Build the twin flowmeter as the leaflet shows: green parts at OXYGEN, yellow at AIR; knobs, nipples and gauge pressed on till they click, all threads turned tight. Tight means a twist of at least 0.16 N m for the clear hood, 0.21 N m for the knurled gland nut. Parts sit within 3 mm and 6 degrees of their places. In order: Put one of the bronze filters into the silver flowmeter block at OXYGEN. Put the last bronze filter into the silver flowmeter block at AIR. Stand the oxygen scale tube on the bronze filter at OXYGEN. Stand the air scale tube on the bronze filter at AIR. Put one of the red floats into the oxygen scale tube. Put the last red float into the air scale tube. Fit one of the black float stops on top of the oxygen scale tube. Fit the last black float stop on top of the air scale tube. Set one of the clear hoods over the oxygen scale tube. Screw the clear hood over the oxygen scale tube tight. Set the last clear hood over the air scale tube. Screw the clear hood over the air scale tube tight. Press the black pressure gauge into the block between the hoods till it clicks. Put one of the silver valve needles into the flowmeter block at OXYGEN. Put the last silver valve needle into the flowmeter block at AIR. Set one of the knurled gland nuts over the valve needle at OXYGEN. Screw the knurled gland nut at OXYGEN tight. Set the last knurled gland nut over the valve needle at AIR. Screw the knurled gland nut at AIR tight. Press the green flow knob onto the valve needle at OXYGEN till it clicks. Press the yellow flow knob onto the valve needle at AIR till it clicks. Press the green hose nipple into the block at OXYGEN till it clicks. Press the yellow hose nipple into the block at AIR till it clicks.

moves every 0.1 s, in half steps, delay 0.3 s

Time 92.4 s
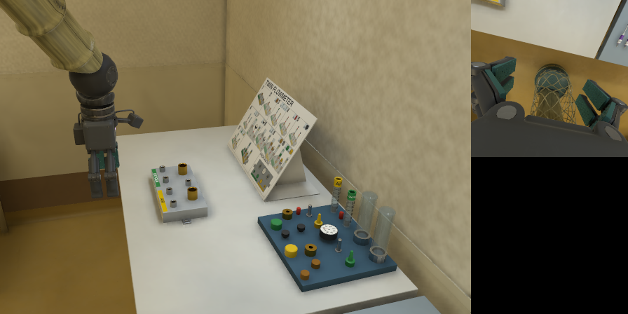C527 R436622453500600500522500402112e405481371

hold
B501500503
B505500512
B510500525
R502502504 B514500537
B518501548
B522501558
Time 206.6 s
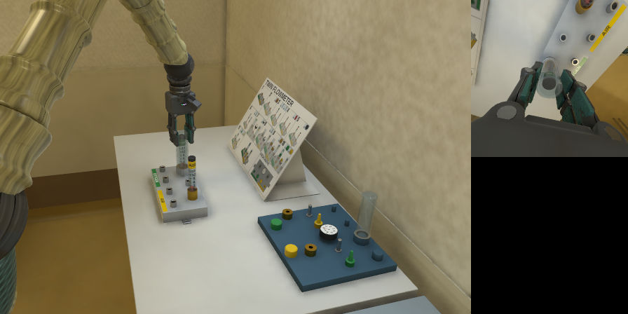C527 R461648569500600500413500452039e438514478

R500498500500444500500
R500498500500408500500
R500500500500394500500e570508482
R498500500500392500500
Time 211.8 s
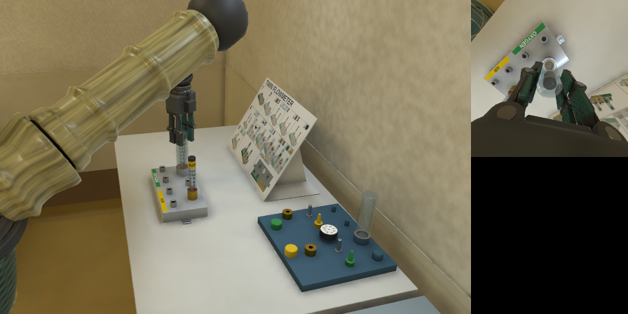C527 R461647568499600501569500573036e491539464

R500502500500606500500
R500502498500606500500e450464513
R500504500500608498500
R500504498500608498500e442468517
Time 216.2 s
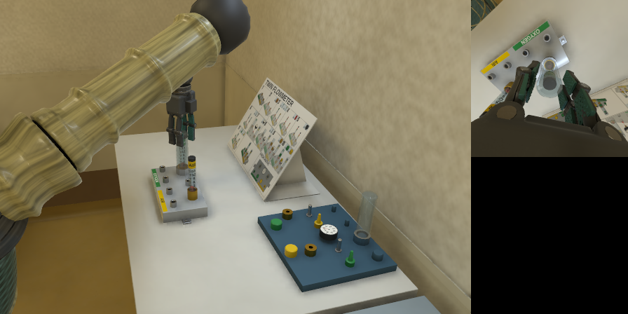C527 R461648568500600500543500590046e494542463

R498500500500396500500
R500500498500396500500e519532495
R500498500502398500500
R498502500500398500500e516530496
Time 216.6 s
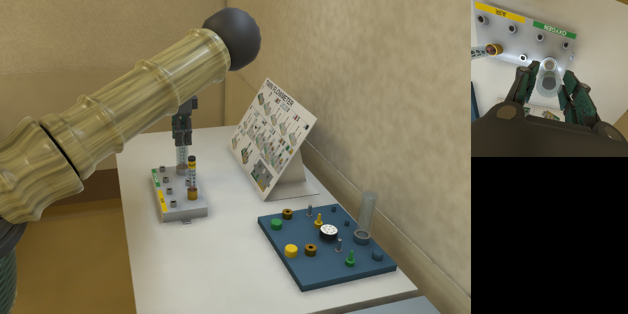C527 R461648569500600500464500593046e499550462

R498500500500396498500
R500500500500414500500e512524497
R500498500500454500500
hold
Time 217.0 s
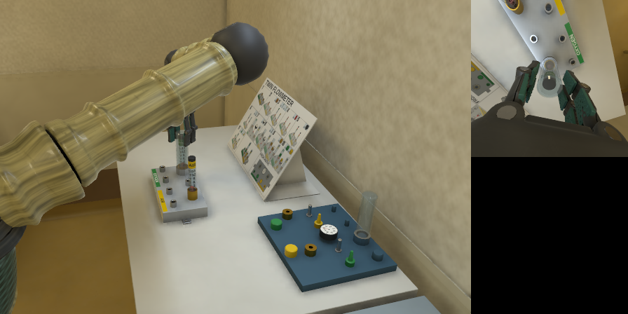C527 R461648568500600500409500541046e503556461

hold
R496500501500500500485
hold
hold
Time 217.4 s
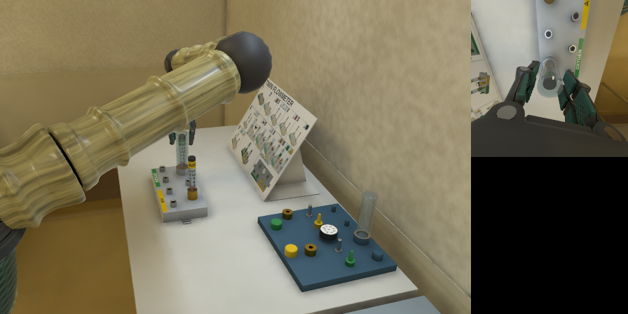C527 R461648568500600500400500501046e504559461

hold
R500500500500516500500
R500500500500556500494e494488501
R500500498500590500500
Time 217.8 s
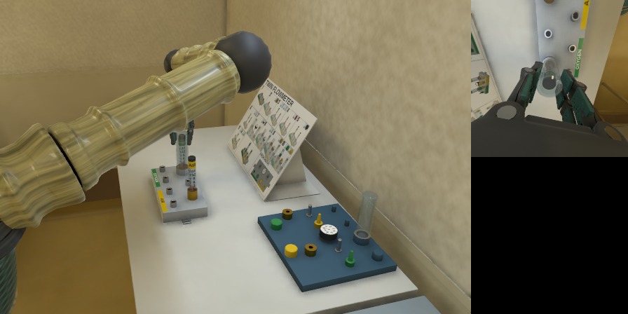C527 R461648569500600500400500501036e504559461

R500500498500602502500e490474500
R498500499500602500500
R498500499500602500500e486476503
R498500500500602500500
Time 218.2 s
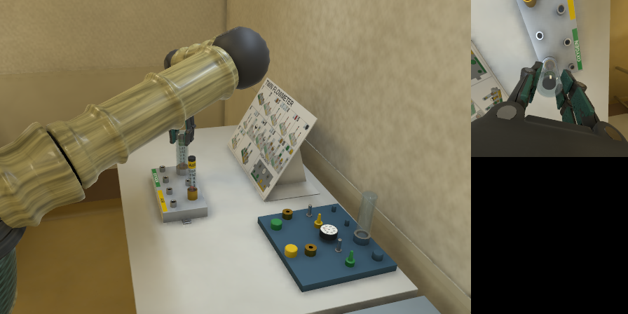C527 R461648569500600500408500539036e503556461

R498500500500604500500e483474504
R498500499500604500500
R498500500500604500500
R498502500500606500500e475466506
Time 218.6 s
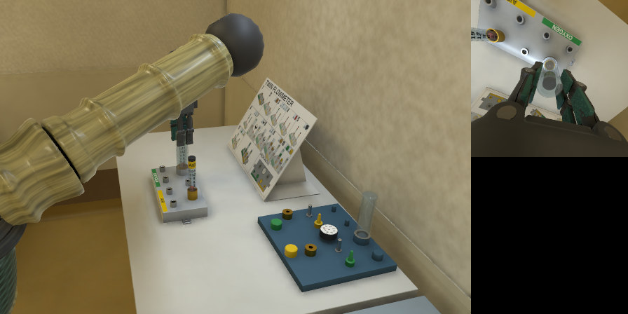C527 R461648568500600499462501592036e499550462

R498502500502608500500
R498502500500608500500e469464508
R498502500500608498500
R498502500500608498500e465466509
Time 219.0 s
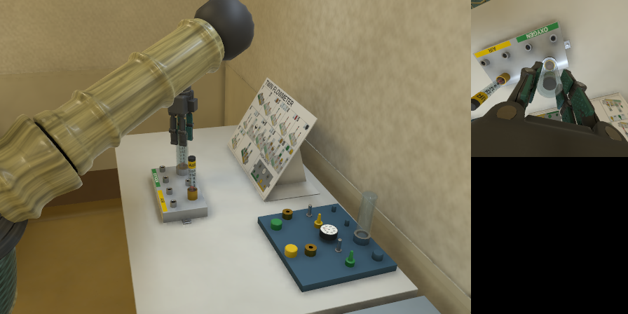C527 R461648568499600500540501592036e495543463

R498502500500608498500
R500502500500608500500
R500502500500608500500e452464514
R500502500498608500500
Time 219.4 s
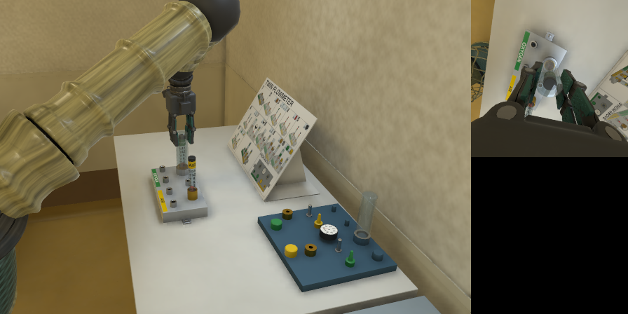C527 R461648568499600500594500533036e488535465

R500502500498606500500e446468516
R500502500498606500500
R500504500500608500500e442472517
R500504498500608498500
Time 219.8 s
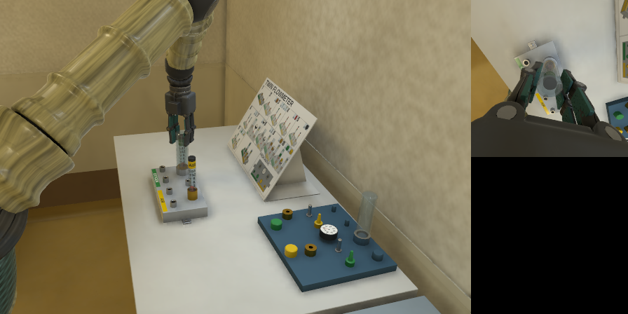C527 R461648568500600501588501453036e477527467

R501504498500608498500e436476518
R501504498498608499500
R501504498498608499500
R501504498498608499500e427484520
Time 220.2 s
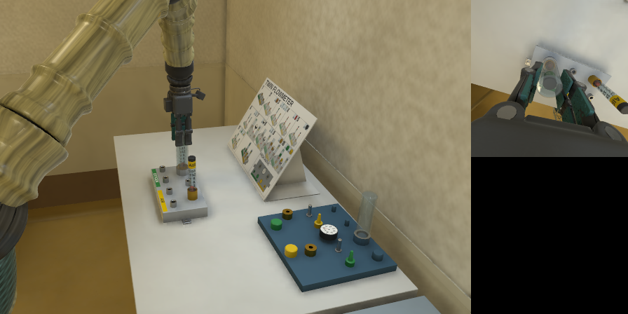C527 R461648569499600501526501404036e465520471

R501504496498608499500
R501504496498602499500
R501504496497566497500e450500515
R501504496497524497500
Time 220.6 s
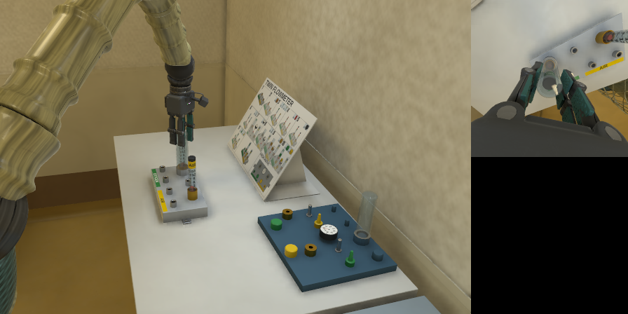C527 R461648569499600501447500415036e451516475

hold
hold
R501504496498498499510
hold
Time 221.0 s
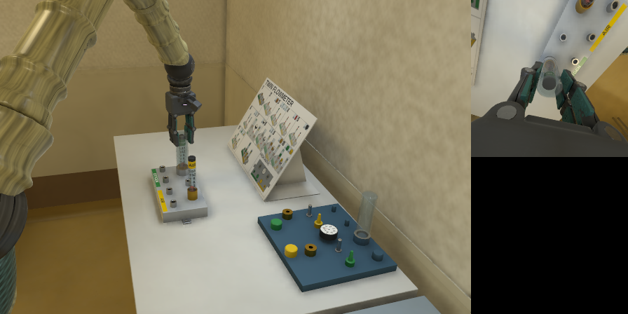C527 R461648569499600501412500452036e441515477

hold
hold
R498498500500478498500
R500498500500436500500
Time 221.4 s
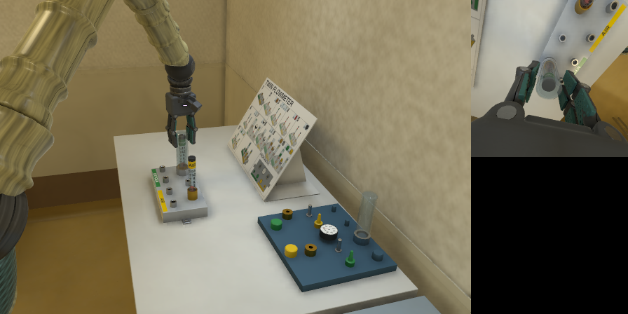C527 R461648568499600500412500452046e441515477

R500500500500404502500
R502500500500392500500e574514483
R500500500500392500500
R498498500500392500500
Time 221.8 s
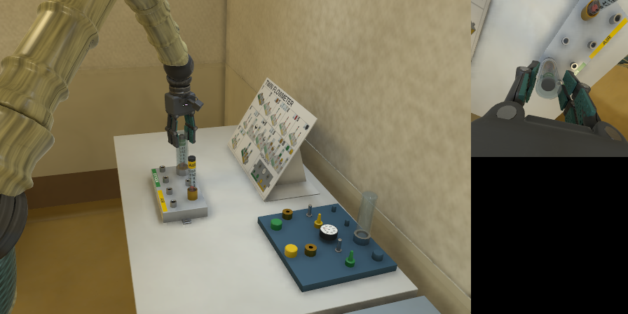C527 R461648568500600500425500433046e444515476

R498500500500392500500e568524485
R498500500500392500500
R500502500498392500500
R498500500498392500500e565536486
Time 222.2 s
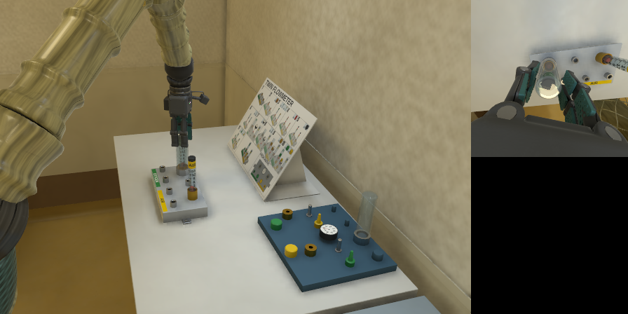C527 R461648568500600500498500400046e459518472

R498500500500394500500
R500500500500392502500
R500498500500392502500e552540487
R500500500500392500500
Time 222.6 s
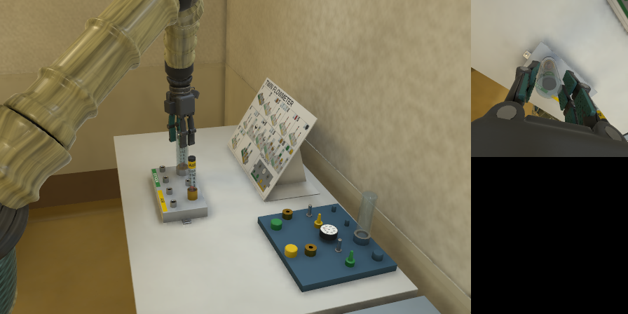C527 R461648568500600500572499431046e473525469

R500500500500392500500e543540491
R498500500500392500500
R498500500500394500500e537540493
R500500500500392500500
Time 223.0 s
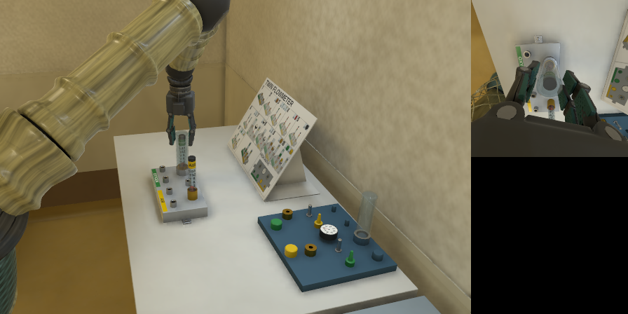C527 R461648568500600500600500506046e484533466

R500500500500392500500e531538492
R500500500500392500500
R498500500500394500500e526536496
R500498502500396500500
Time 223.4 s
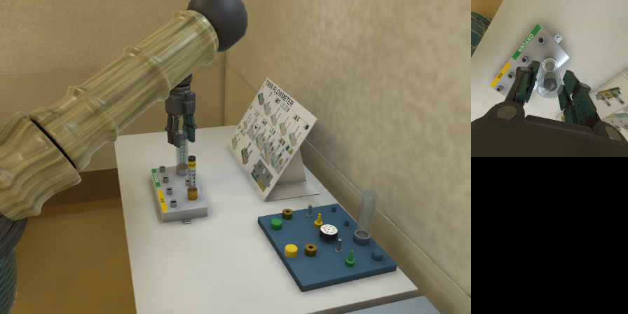C527 R461648568500600500563500578046e493541464

R500500500500396500500e521534495
R498500500500396500500
R500500500500410500500e516526496
R500500500500450500500
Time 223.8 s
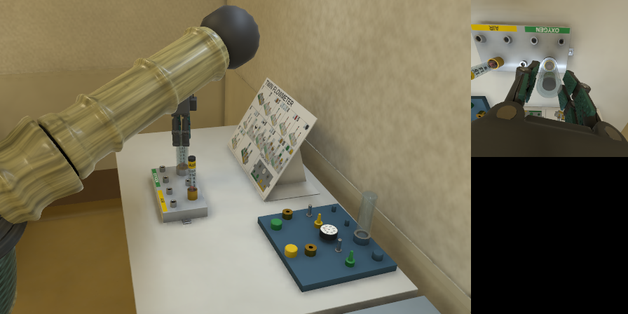C527 R461648569500600500487500599046e498549462

R498502499500484500500
hold
R498498500502502500485
hold
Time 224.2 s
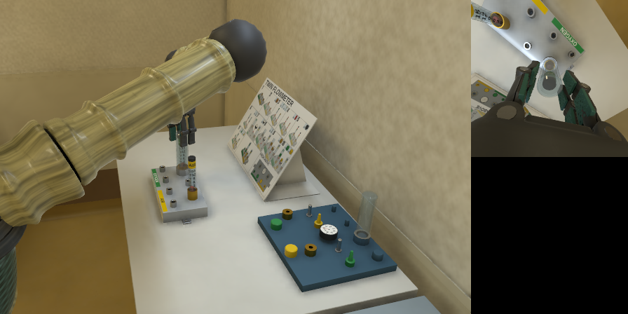C527 R461648568500600499432500573046e501554462

R500500500500500500500
hold
R500500500500512500500
R500500500500552500494e494490501
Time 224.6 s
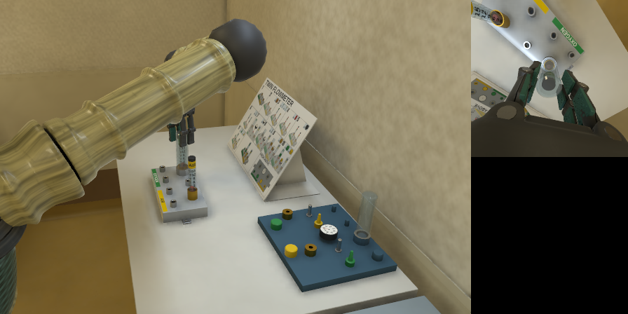C527 R461648568500600500432500573036e502554461

R500500500500588500500
R498502500500602500500
R498502500500604500500e481472505
R500502500500606500500
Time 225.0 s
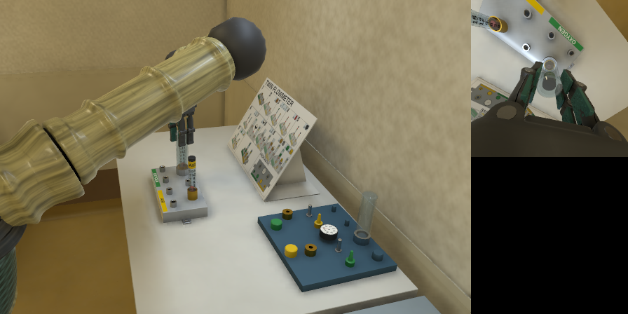C527 R461648568500600500445500584036e501553462

R500502500500608502500
R500502500500608500500e475466506
R498502500500608500500
R500502500500608500500e469466508
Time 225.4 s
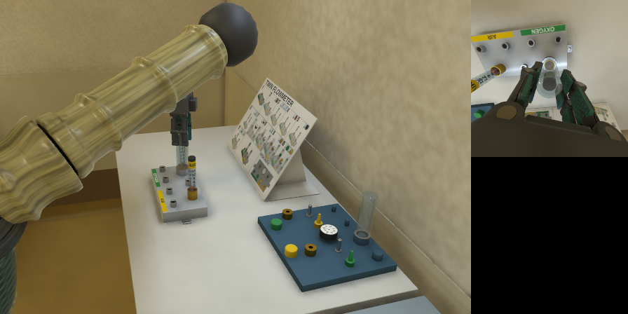C527 R461648568500600500521500598036e496546463

R500502500500608500500
R500502500500610500500e461464510
R500502500500610500500
R500502498500608500500
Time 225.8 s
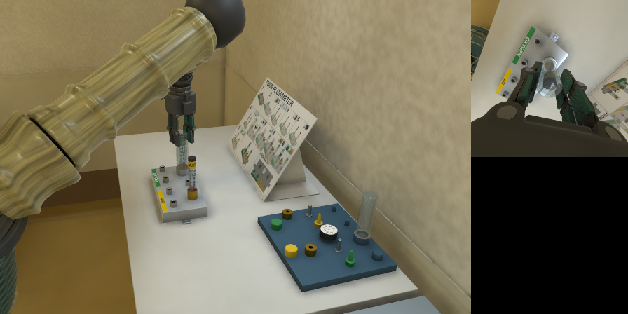C527 R461648568500600500586500551036e490538464

R500502498498608500500e452466514
R500502498498608500500
R500504498498608500500e446470516
R500504498498608500500
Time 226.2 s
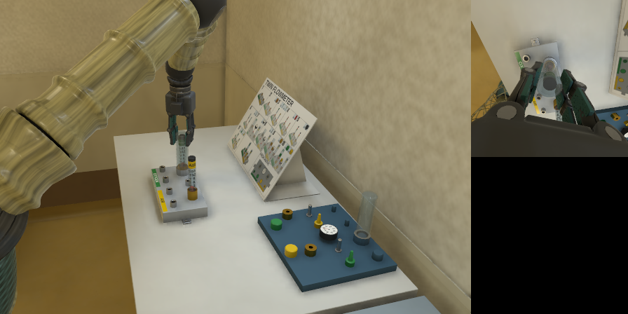C527 R461648569500600501596501471036e480529467

R500504498498608500500e438472516
R500504498498608499500e436476518
R500504498498608499500
R500504498498610499500
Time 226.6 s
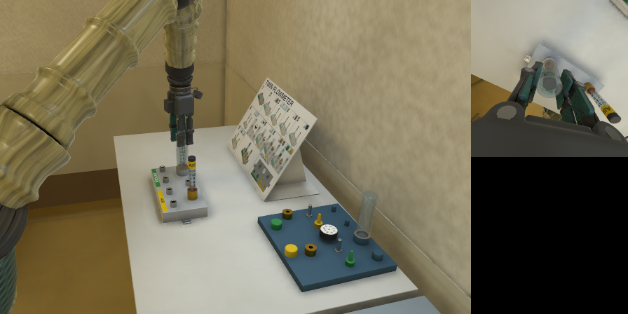C527 R461648569499600501543501410036e469522470

R501504498498604499500e430486518
R501504498500568498500
R501502498
hold
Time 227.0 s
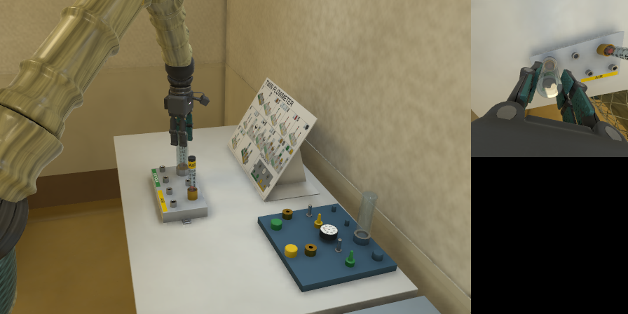C527 R461648569499600500465500406037e455517474

hold
R500502498500502500512
hold
hold
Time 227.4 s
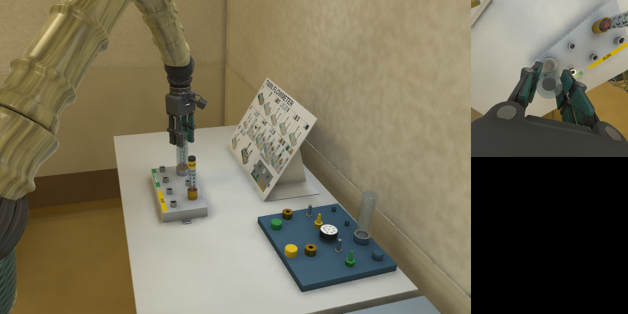C527 R461648569500600500439500420036e449516475

hold
hold
hold
hold
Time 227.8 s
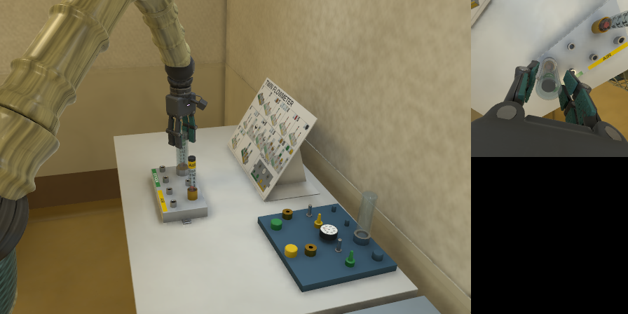C527 R461649568500600501439500421048e449516475

R500480500
R500462500
R500450498
R500450498498500499507e499478482
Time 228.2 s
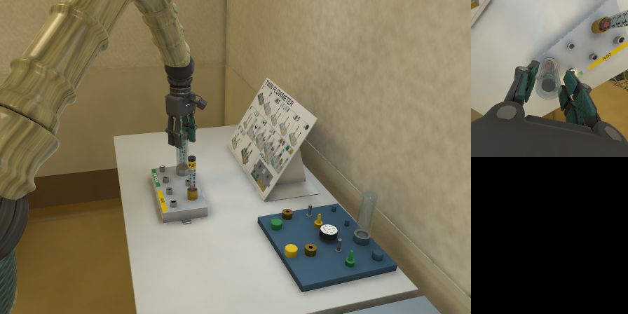C527 R461648568500600500439500421048e449516475

R507460496498498500500e506482484
R518476491500494500500e515486484
R542488477500488500500e533490475
R564494461500480500500e553490466
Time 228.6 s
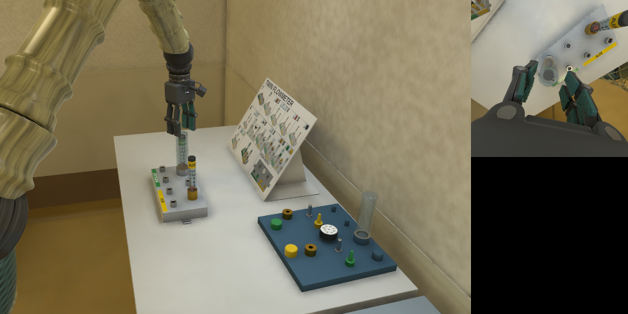C527 R461638568500600500439500421055e448511471

R582496450500474500500e568492458
R592496446500470500500
R595498443500470500500
R593498444500470500500
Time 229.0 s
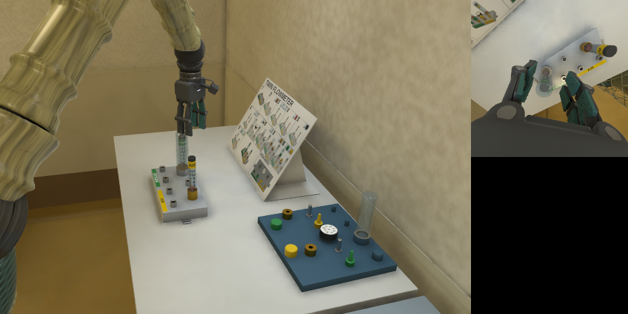C527 R472635562500600500449500414055e455508466

R593498444498470500500e575504446
R594496446498470500500e575508444
R594496446500472500500e570508443
R592498446500472498500e566510442
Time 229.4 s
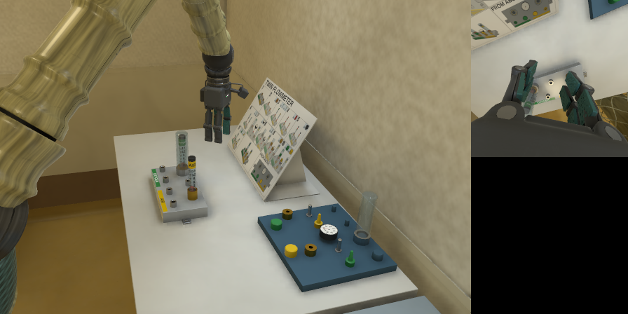C527 R492635549500600501470500405055e471507454

R591498444500470498500
R593498444500470500500
R596496445500470500500
R594496446500470498500e558522442
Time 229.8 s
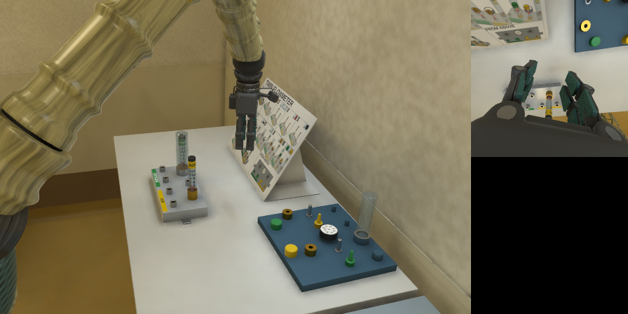C527 R513634537500600500492500400055e487509441

R592496446500472498500e555524441
R594498446500472500500e552526444
R593498444498470500500e548528445
R594498446500470498500e546530445
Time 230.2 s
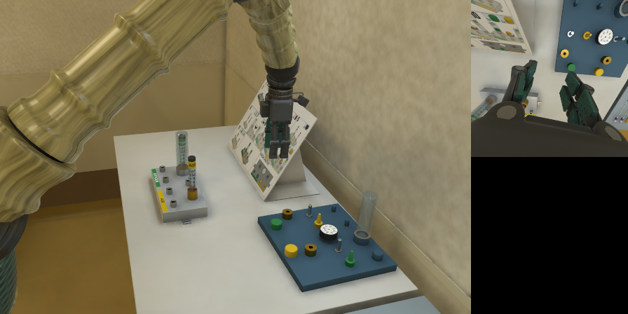C527 R534634524500600501515501401055e500513428

R592498446500470498500e543530448
R592496446500470498500e539530451
R592496446500472498500e536532454
R588496447500472500500e533534459
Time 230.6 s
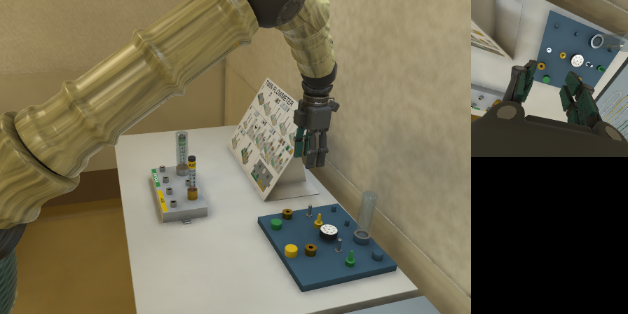C527 R554633511500600501537501407055e511519414

R580498451500474500500e528532464
R570498458500478498500e524528471
R558498467500482498500e517522479
R545498474500486498500e513518486
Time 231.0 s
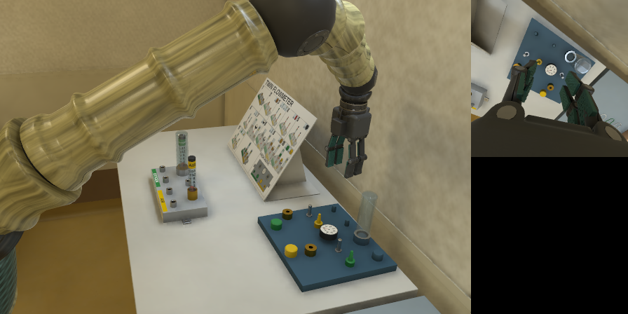C527 R574633499499600501557501418055e519527404

R531504482500490498500e510516491
R520510489500492498500
R509516494
R503516497
